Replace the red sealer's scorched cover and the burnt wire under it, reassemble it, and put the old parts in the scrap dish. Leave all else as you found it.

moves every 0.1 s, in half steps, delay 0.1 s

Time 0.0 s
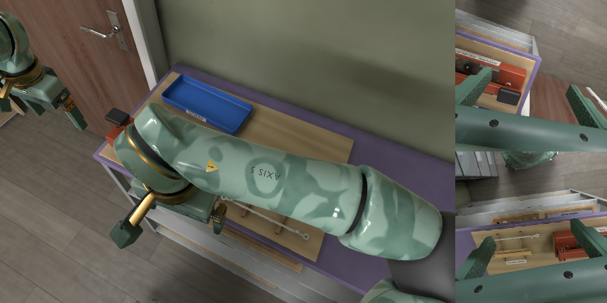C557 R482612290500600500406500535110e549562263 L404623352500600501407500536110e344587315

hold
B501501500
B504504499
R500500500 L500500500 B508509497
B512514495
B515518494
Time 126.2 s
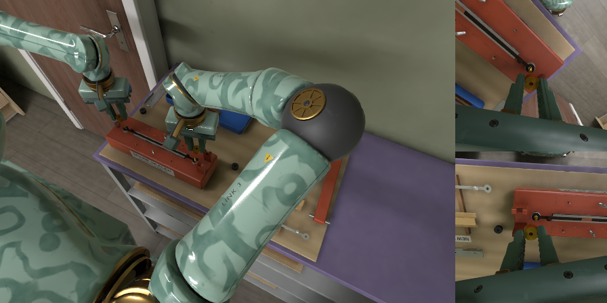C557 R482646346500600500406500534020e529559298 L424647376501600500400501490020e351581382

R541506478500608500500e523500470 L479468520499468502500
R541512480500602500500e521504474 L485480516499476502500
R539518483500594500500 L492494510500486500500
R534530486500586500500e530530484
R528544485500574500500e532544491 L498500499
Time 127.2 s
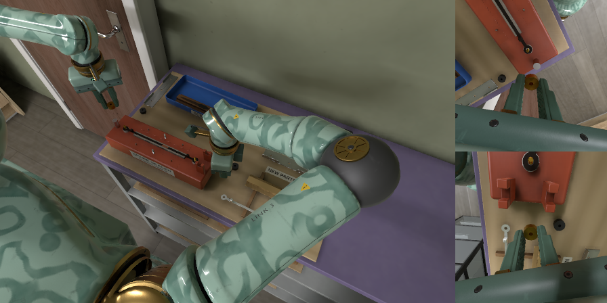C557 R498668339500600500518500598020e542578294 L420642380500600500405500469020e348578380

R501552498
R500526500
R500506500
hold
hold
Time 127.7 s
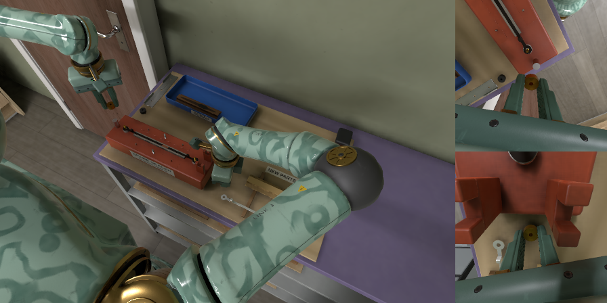C557 R498677339500600500520500598020e542584295 L420642380501600500405500469020e348578380

hold
hold
R500502500
R500500500
hold
R500500500500502500510
R500500500500502500508
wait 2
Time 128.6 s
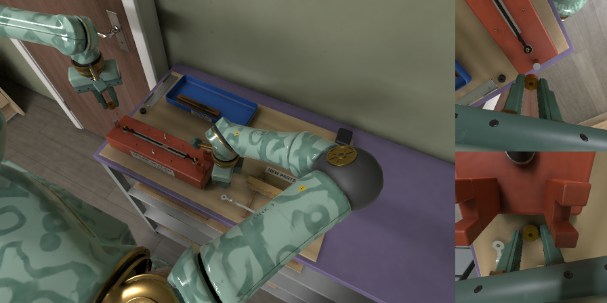C557 R499677339500600500521500598028e542584295 L420642380500600500405500469020e348578380

R499492497
R498468499
R497444501
R496430500
R493430501500502500490
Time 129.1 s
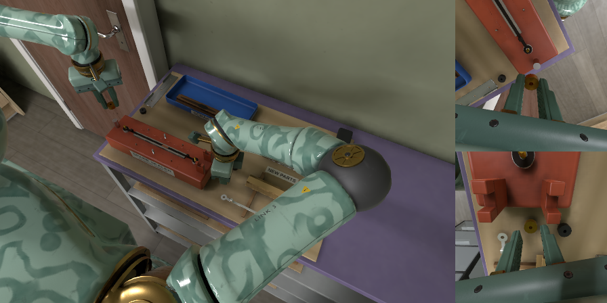C557 R498667339500600500521500598028e543578292 L420642380500600500405500469020e348578380

R490434504500504500500
R484440507500504500500
R477444508500506500500
R471450512500508500500
R469460513498508499500
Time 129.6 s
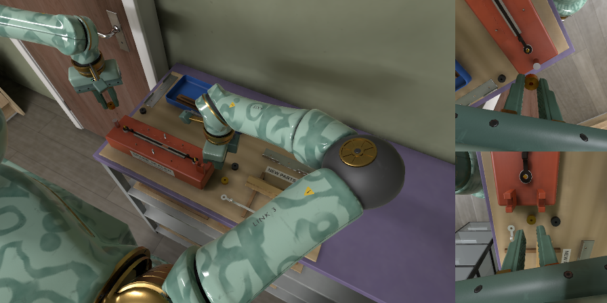C557 R493651342500600501526499597018e540570292 L420642380500600500405500469020e348578380

R464470515500510500500
R458480520500512500500
R451490521500514500500
R445498525500516500500e463492543
R443504524500516500500
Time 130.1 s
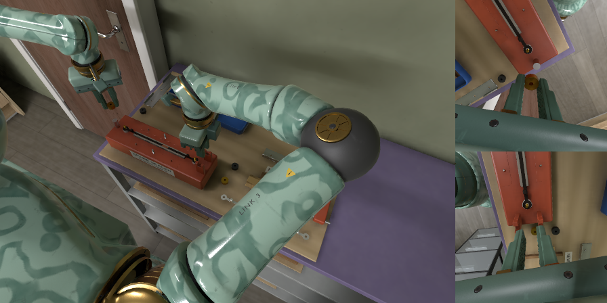C557 R481647347500600500537500593018e532567301 L420642380500600500405500469020e348578380

R451512521502514501500
R464522515502510501500
R481532510500506500500
R492534503
R497522501
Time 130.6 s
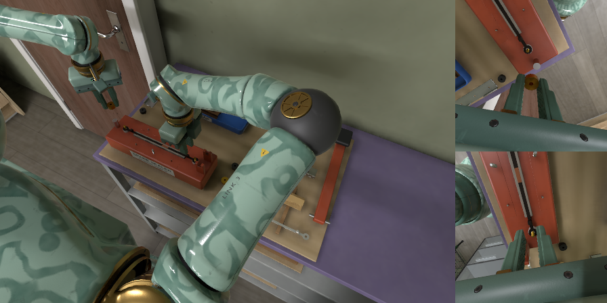C557 R472653350500600500545500589018e526570309 L420642380500600500405500470020e348578380

R498506499
hold
hold
hold
hold
R502516496
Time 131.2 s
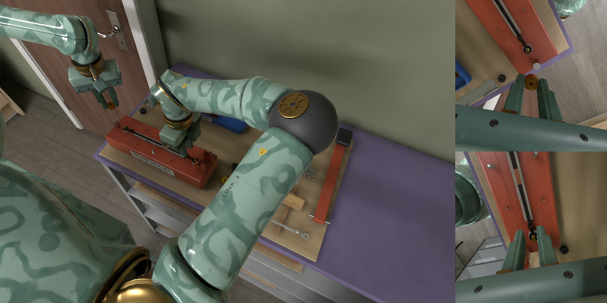C557 R472654350500600500545500590018e526571309 L420642380500600500405500469020e348578380

R502534494
R502536496
R501528498
R500514500
hold
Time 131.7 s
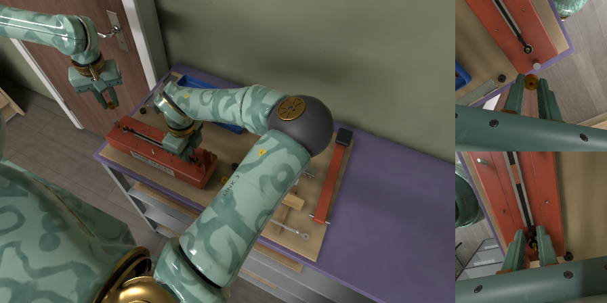C557 R473662350500600500545500590018e526575311 L420642380500600500405500469020e348578380

hold
R499500497500500500482
hold
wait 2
R500496500
R500484500
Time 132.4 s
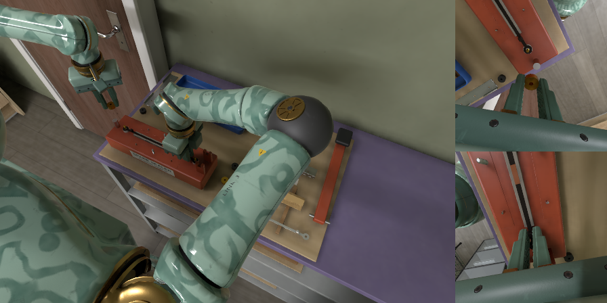C557 R473662350500600500545500590007e526575311 L420642380500600500405500469020e348578380

R500470500
R500462500
R499460497
R499474497
R500490500
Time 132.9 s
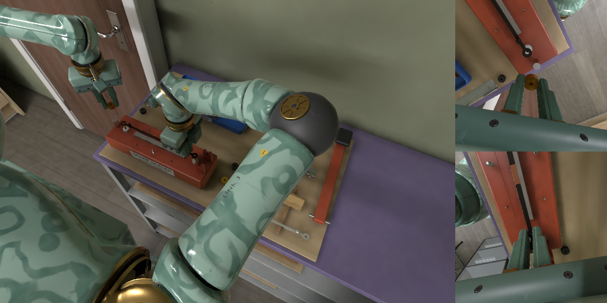C557 R473653350500600500545500590007e526571309 L420642380500600500405500469020e348578380

hold
hold
R506486507502502501500
R514474519
R526480537503504499500
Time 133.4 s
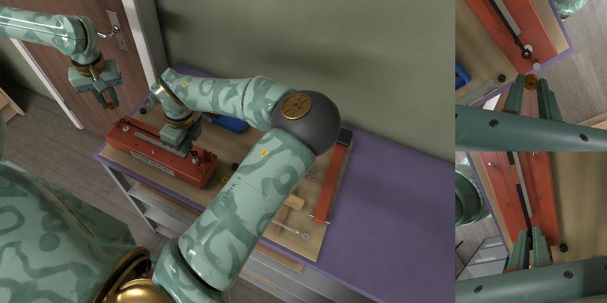C557 R474651351500600500545500589007e526569308 L420642380500600500405500469020e348578380

R538494554506504496500
R554506574507506494500
R566512587509508495500
R570516593509508495500
R571518596509508493500
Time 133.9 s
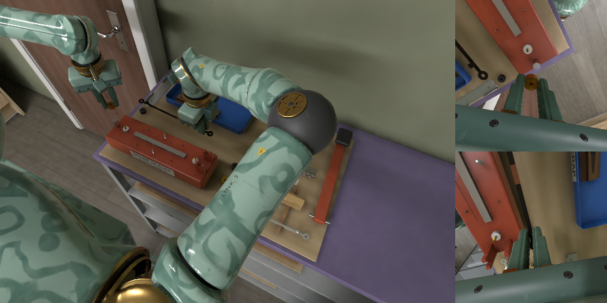C557 R487651370503600505550494586007e524574312 L420642380500600500405500469020e348578380

R569520595509508493500
R565524589510506496500
R559528578510506496500
R549530565509506495500
R535532551506504496500
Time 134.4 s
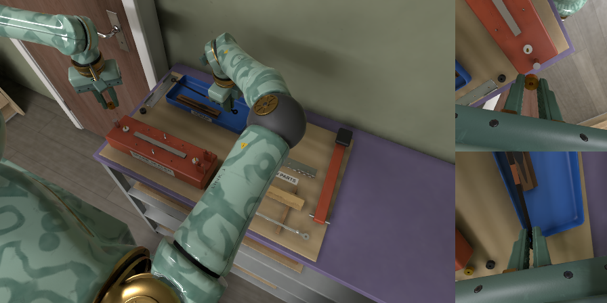C557 R504658394508599512555486582007e516585320 L420642380500600500405500469020e348578380

R524534536505502498500
R515538521
R507536509
R501522503501500498500
hold
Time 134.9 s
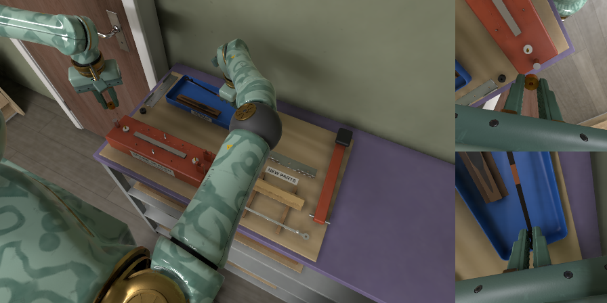C557 R508667401509599514556484581007e512594324 L420642380500600500405500470020e348578380

hold
hold
hold
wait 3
R498520499
R498540499
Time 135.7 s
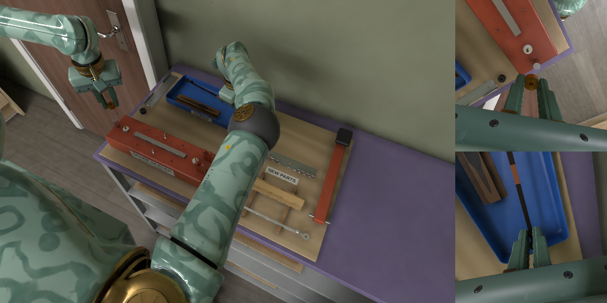C557 R508668401510599514556483581007e511595324 L420642380500600500405500469020e348578380

R498544499
R500532500
R499518497
R499506497500500500511
hold
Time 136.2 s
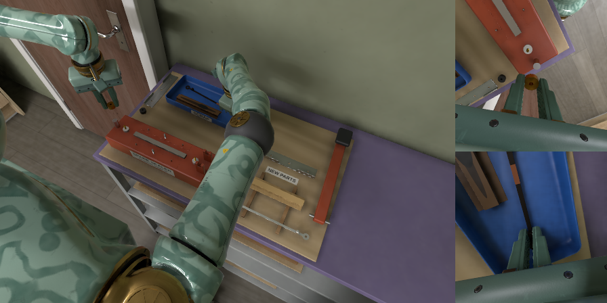C557 R508677401510599514556483581007e510600325 L420642380500600500405500469020e348578380

R500498500
hold
R501494498
R501470498
R502446496502502501500
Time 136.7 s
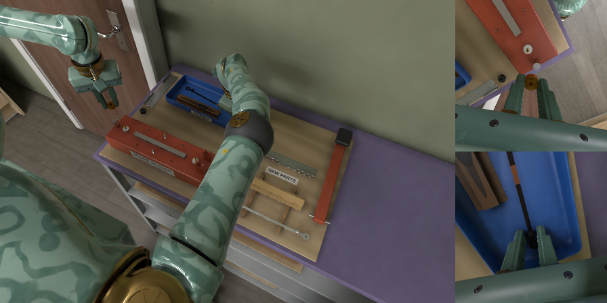C557 R508676401510599514556483581018e511599324 L420642380500600500405500469020e348578380

R504444484501512503500
R510454465502528505500
R520466439503552508500
R531474413504572512500
R536482394503588514500
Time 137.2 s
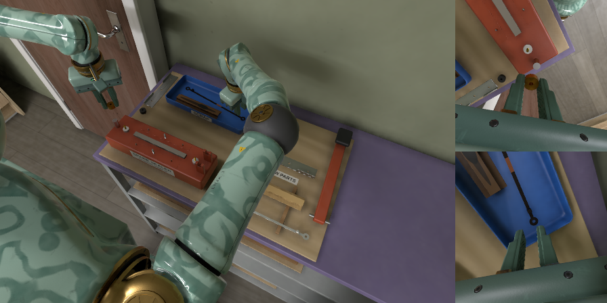C557 R512664392509599514578484561018e525586314 L420642380501600500405500469020e348578380

R541488383502598516500e579460411
R542492381500600515500e572472406
R542496379501602513500e568486400
R542498379500602511500e560490399
R542498379499604513500
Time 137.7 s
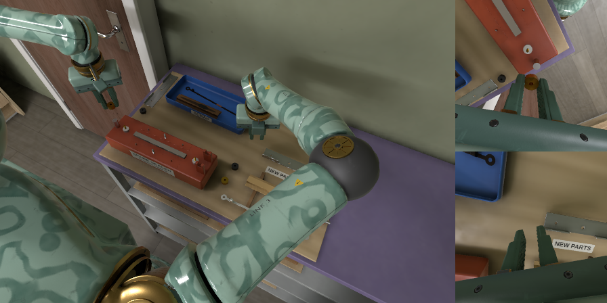C557 R524661361506599510597496475018e545580289 L420642380501600500405500469020e348578380

R541498378497604512500
R541498378498602510500e542528381
R542500379497602507500
R543502377497604507500
R541506378495602507500e504548372
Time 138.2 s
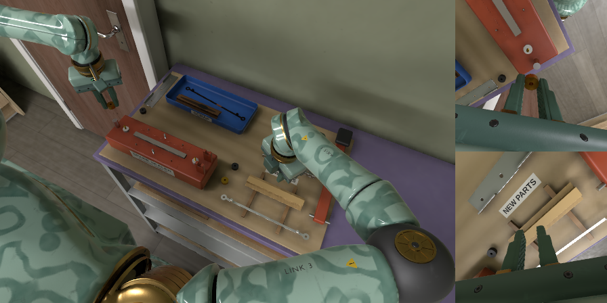C557 R536660329503600505536504407018e555586256 L420642380501600500405500469020e348578380

R541508383495600507500e496550377
R536516400494586504500
R526524420495568502500
R517534448495542502500
R509536473497520501500
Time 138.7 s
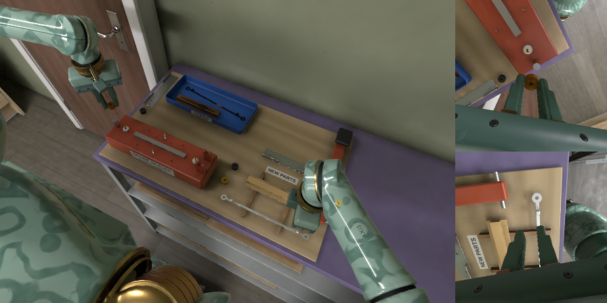C557 R545664304500600501460501408018e553596232 L420642380501600500405500469020e348578380

R504524491498508499500
hold
hold
hold
R502518501
